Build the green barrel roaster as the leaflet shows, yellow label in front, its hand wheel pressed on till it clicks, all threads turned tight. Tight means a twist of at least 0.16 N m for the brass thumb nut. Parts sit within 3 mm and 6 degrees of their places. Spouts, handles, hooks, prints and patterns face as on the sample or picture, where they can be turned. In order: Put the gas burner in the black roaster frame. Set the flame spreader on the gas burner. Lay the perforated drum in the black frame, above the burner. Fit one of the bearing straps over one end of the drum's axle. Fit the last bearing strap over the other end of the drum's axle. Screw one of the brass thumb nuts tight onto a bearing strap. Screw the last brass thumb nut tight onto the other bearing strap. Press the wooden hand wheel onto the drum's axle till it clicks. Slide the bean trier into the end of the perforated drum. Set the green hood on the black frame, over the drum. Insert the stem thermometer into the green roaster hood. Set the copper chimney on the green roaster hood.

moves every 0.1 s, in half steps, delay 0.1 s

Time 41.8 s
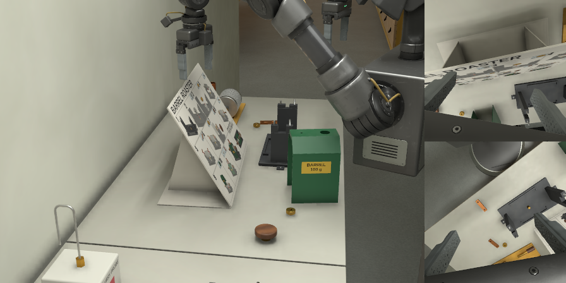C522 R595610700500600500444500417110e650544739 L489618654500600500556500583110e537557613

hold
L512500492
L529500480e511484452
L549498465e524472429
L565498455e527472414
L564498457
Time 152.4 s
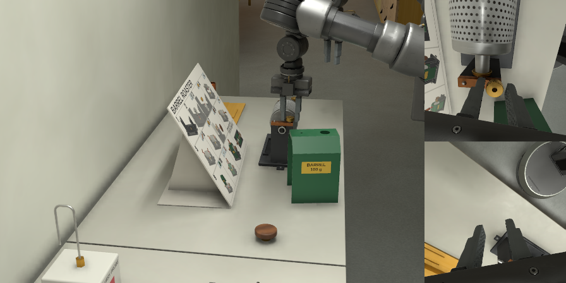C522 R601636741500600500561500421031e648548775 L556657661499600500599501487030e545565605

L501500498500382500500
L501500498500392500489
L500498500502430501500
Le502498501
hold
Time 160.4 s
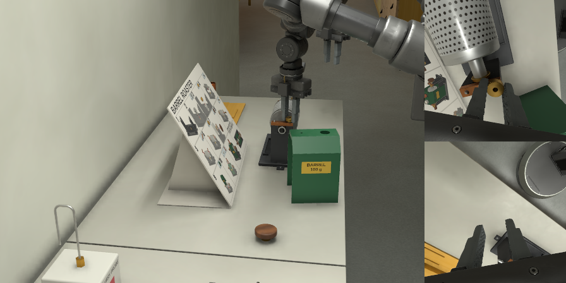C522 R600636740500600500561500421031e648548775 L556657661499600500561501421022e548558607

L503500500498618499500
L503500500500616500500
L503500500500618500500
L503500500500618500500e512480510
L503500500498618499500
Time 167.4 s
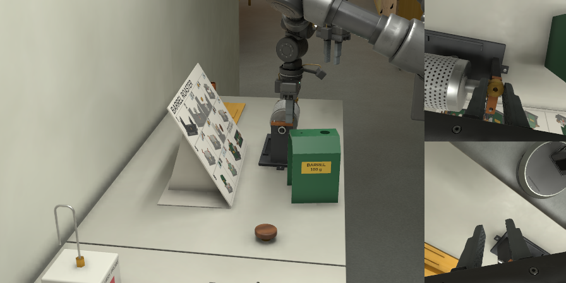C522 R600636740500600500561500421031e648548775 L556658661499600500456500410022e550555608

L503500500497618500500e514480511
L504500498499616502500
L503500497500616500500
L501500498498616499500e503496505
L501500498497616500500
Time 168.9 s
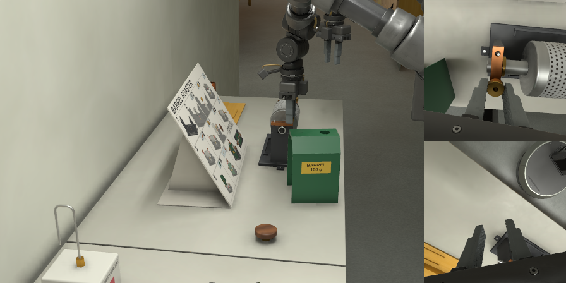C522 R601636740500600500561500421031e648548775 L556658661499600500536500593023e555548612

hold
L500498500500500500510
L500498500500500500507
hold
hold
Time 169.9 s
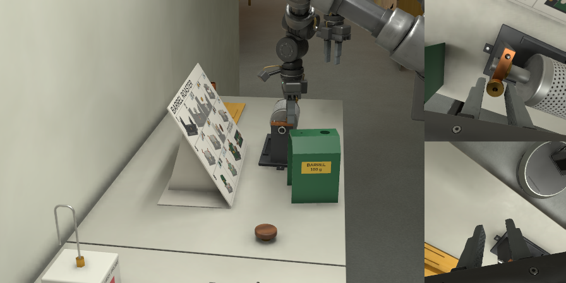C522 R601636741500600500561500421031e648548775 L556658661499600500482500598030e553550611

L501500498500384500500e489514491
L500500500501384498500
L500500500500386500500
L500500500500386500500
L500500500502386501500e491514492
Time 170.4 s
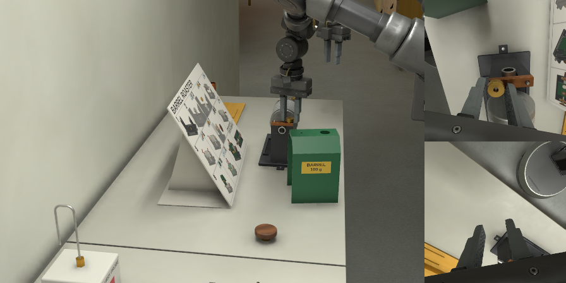C522 R601636740500600500561500421031e648548775 L556658661500600500404500528030e550555609

L500500500502386501500
L500498500500384500500
L500500500500384500500e493514496
L500500500500384500500
L500500500500386500500
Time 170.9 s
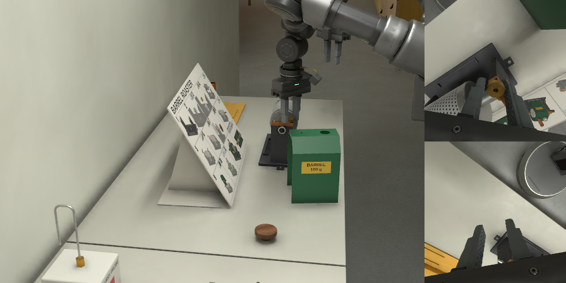C522 R600636740500600500561500421031e648548775 L556658661500600500423500436030e548558607

L500500500502386501500
L501500498502386501500e494514495
L501500498500384500500
L500500500500386500500
L500500500500384500500e494514498
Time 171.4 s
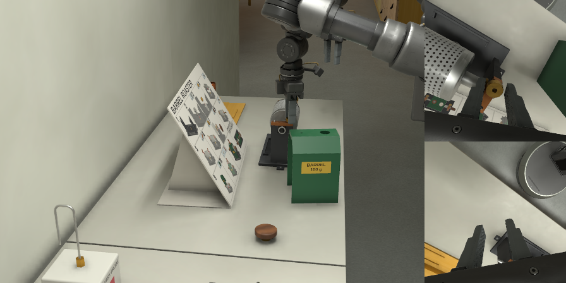C522 R601636740500600500561500421031e648548775 L556658661499600500521500402030e546563606

L500500500500384500500
L500500500500386500500e495510496
L501500498500386500500e502496501
L503500500502386501500e502494501
L502500501502392501492
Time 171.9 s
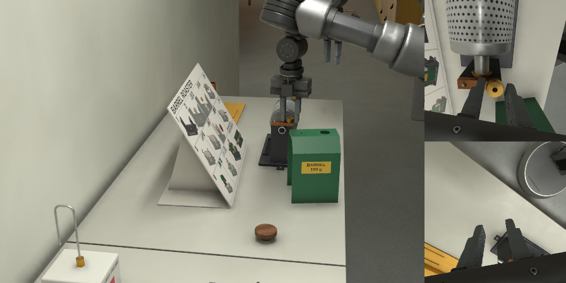C522 R600636740500600500561500421031e648548775 L556658661499600500599501484030e545565606

L500500500501434498500
L498500499501476498500
hold
L501500498500502500492
hold
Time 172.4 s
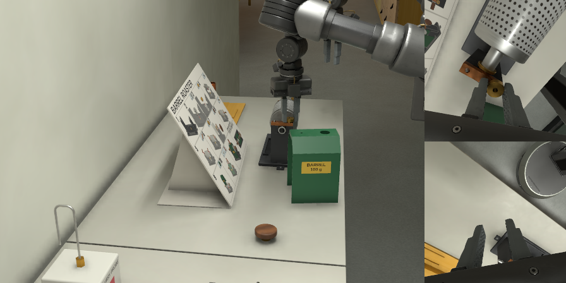C522 R600636740500600500561500421031e648548775 L556658661500600500599500514023e544567605

L501500498499508502492
L501500498499546502500
L501500498500590500500e509482508
L502500501498610499500
L502500501500614500500
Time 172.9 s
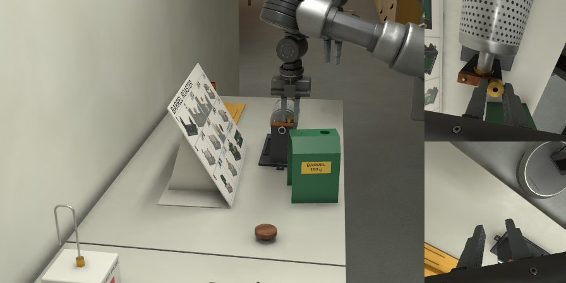C522 R600636740500600500561500421031e648548775 L556658661500600500592500461023e545564606

L503500500500612500500
L501500498500612500500e507482504
L501500498500614500500
L501498498500614500500
L501498498499612502500
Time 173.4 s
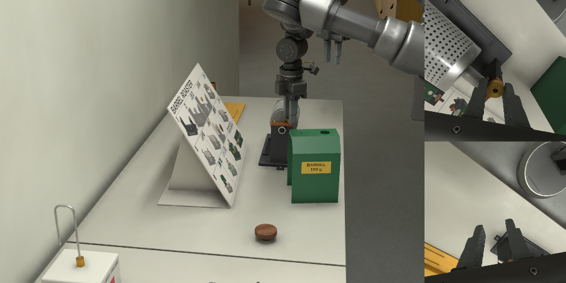C522 R601636741500600500561500421031e648548775 L556658661500600500513500401023e547560607

L501498498499610502500e512478510
L500498500500612500500
L500498500500614500500
L500498500500614500500e511482506
L500500500500606500500
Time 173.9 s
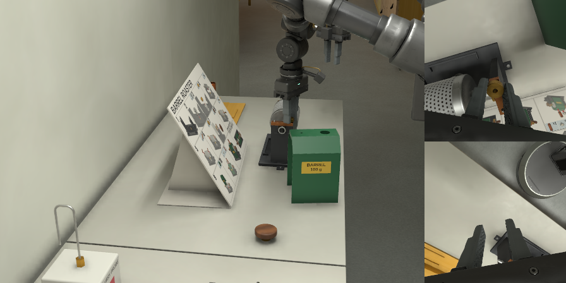C522 R600636740500600500561500421031e648548775 L556658661499600500421500438023e549555608

L500500500500580500500
L501500498500550500500
L501498498500524500500
hold
hold
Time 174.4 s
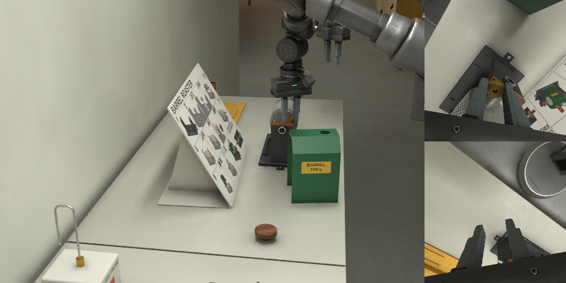C522 R600636740500600500561500421031e648548775 L556658660500600500403500475022e550554608

L502498501
hold
hold
L503498503
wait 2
L503496503499538502490
L503498503499574502500e512482510
L503498503500588500500
L504498501498588499500
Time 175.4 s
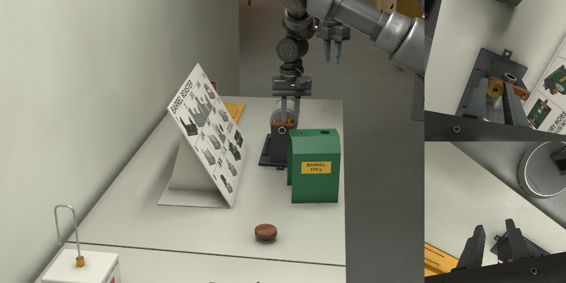C522 R600636740500600500561500421031e648548775 L556658661499600500400499508022e552552610

L503498500498570499500
L503498500500546500500
L503498500500522500500
L501498498500510500500
hold
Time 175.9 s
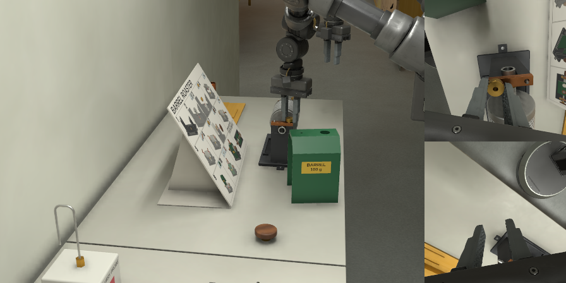C522 R600636740500600500561500421031e648548775 L556658661499600500414500550022e553550611

hold
L501498498500546500500e497504497
L501498498500586500500
L501498498500576500500
L501498498500548500500
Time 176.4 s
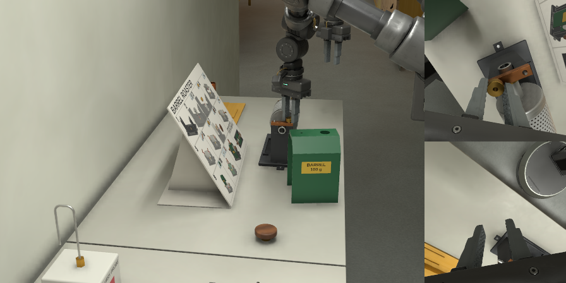C522 R600636740500600500561500421031e648548775 L556658661500600500443500582022e553550611

L503498500500524500500
hold
hold
L501498498500502500510
L501498498500502500509
hold
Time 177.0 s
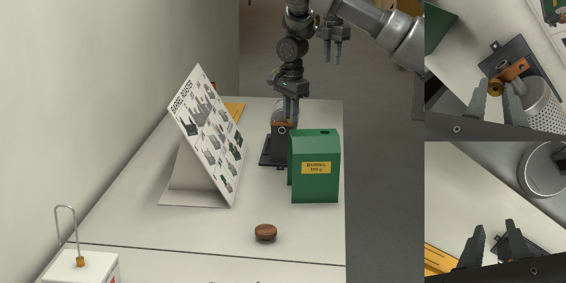C522 R600636740500600500561500421031e648548775 L556658661500600500451500587022e553550611

hold
L501496498
L499478492
L495460478
L490450443
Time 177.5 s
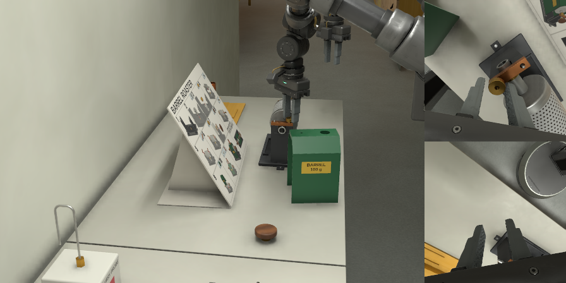C522 R600636741500600500561500421031e648548775 L556656660500600500452500587031e554548610

L485450408e493472398
L482452392e490484380
L481452388
L481454397498500499500e507488384
L485458408e510498394
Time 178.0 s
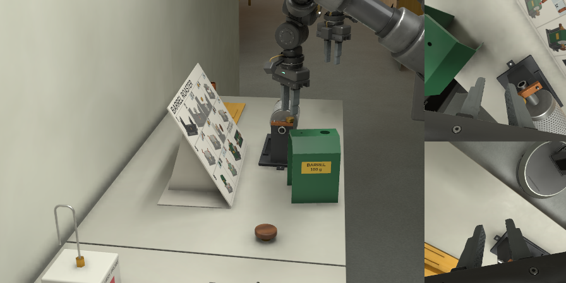C522 R600636740500600500561500421031e648548775 L552642637499600501452499588031e553541582

L491468433e512500422
L494476454
L496488476
hold
hold
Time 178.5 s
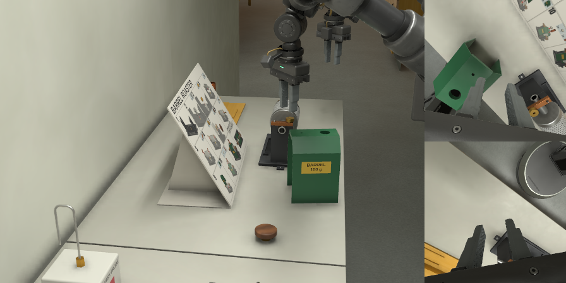C522 R601636740500600500561500421031e648548775 L550634620500600500452500587031e556540563

hold
L500500500
hold
L500500497
L498502496
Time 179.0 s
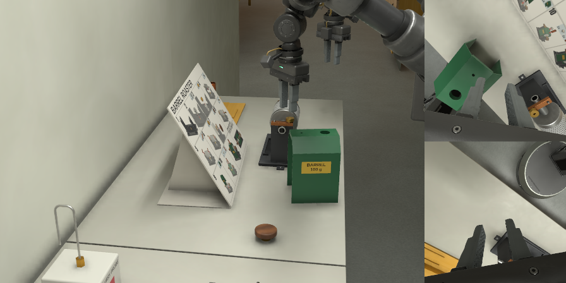C522 R601636740500600500561500421031e648548775 L550634620500600500452500587031e556540563

hold
L500500500
hold
hold
B500500503
B502500512
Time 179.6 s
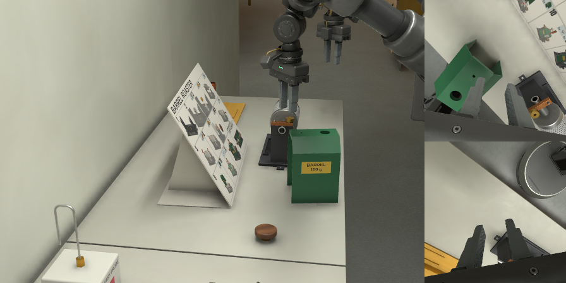C522 R600636740500600500561500421031e648548775 L549635620500600500452500587031e556540563

B505500525
R495500496 B508500536
B510500545
L497502495 B511500553
B512501562
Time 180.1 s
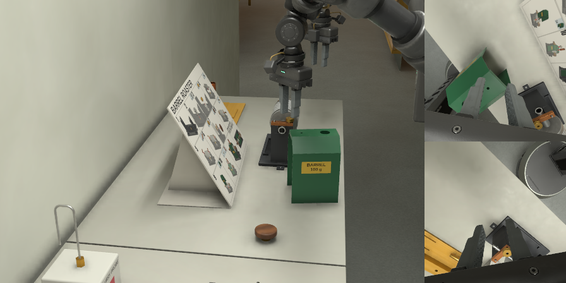C522 R586636732500600500570500428031e629548772 L549634607500600500442500581031e562540551

B514501568
B514501570
B514501572
R498500499 B514501572
B514501568
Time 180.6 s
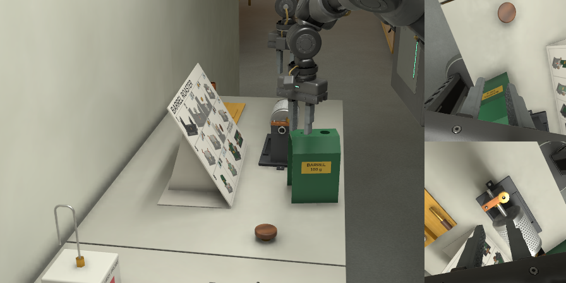C522 R555636708500600500586500449031e586548758 L553635577500600500423500563031e581540526

B512501562
B510501555
B508501548
B506501536
B504501524
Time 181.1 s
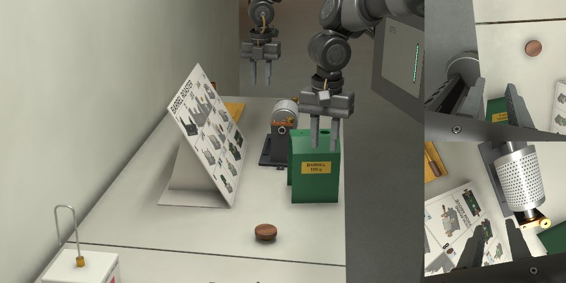C522 R535636680500600500595500470031e554548736 L563635552500600500410500544031e601540509

R502500504 L499498504 B502501513
R501500506
hold
hold
hold
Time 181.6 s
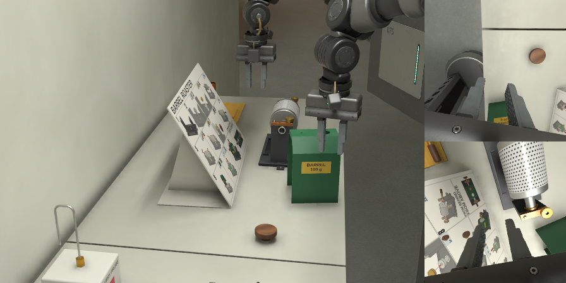C522 R532636676500600500597500474031e549548732 L565634549500600500408500540031e605540507

hold
R501500498
hold
hold
R501508480496480499540 B500500500
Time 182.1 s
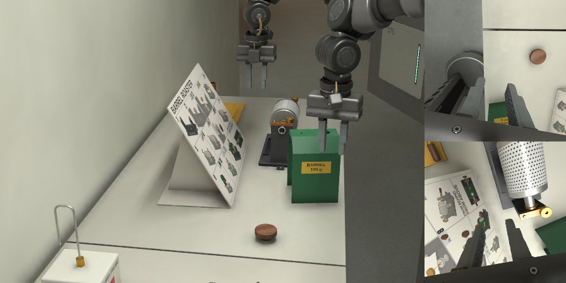C522 R532636675500600500597500475031e549548732 L565634548500600500408500540031e605540507

R500518453491458498540
R499528426487436497540
R498532408484418497538e468520448
R500536399480410499500e467524442
R501538398476408504500e467530442
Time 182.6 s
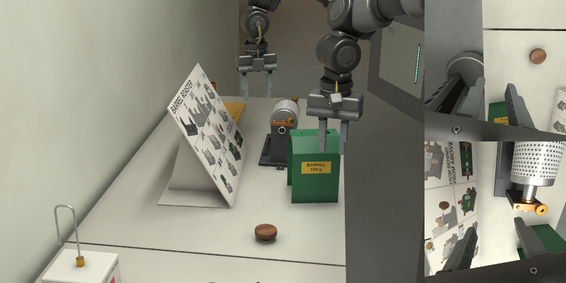C522 R532641661504600492598497521063e543552723 L565634548500600500408500540031e605540507

R501538398474406507500e470534442
R500536396473406511500e473534439
R500536396471408513500e476536438
R500536396469410516500e480536437
R500538396469410519500
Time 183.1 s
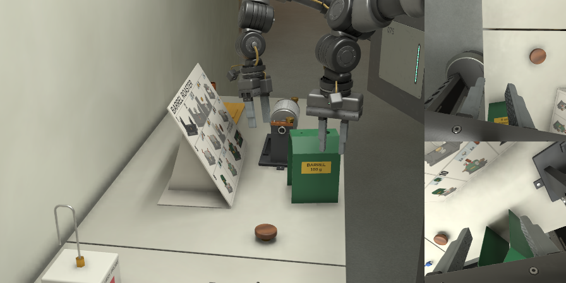C522 R532652633512596476546516587072e535560706 L565634548500600500408500540031e605540507

R499536398467412522500
R499536398464412525500
R500536396464414528500
R500538396463416532500e497536428
R499536398462418534500e503534424
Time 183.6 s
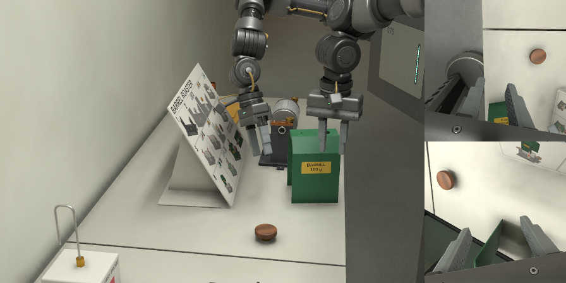C522 R532662604520590461462544581072e531572687 L565634548500600500408500540031e605540507

R498536395460418537500
R500536396458420538500
R499536398456422541500
R497534399456426544500e516564430
R498532405459434544500e519570436
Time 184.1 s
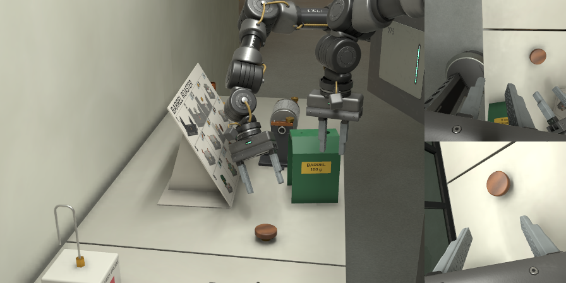C522 R532672576527580446408539511072e533584666 L565634548500600500408500540031e605540507

R500530415463442539500e522568438
R501524433469454531500e524556452
R498516455478470523500e519542471
R498506477487484513500
hold
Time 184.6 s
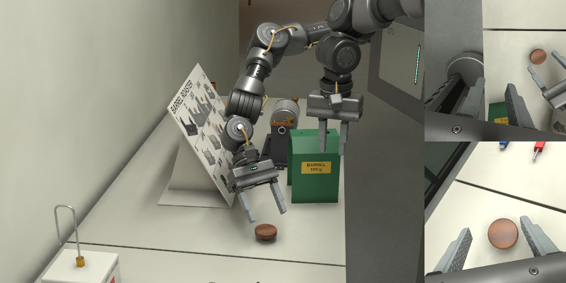C522 R532679555531571437409503458072e539600652 L565635548500600500408500540031e605540507

R499500502499500502500
hold
hold
R498522499
R497544497500502500500
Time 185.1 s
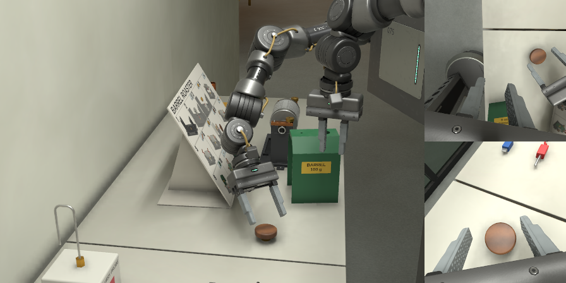C522 R532679554531571437410500455072e539601651 L565634548500600500408500540031e605540507

R500550497
R498544499
R500526500
R500510500
hold
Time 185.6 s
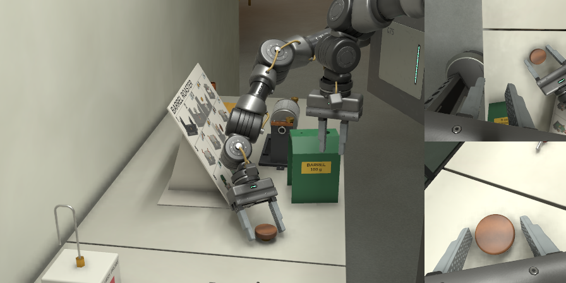C522 R531690554531571436410500456072e542610648 L565634548500600500408500540031e606540507

hold
R500500500500500500460
R500500500500500500460
R502500501500500500460
R502500501500500500460
R499500502500500500460
